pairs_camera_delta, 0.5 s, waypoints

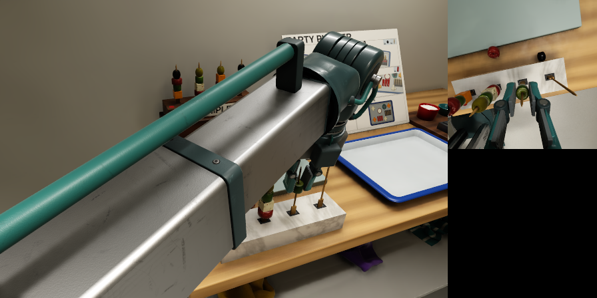R 130 57 556, -8 69 72, 98 -7 18, 19. Base. Camera 442, 3 -86 -52

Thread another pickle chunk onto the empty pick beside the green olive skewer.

position x=-1 y=+30 z=+18 rotation rx=+0.0 ry=+0.1 rz=+0.0 grip=+11 | base forward=+0 left=+0 turn_left=+0.0
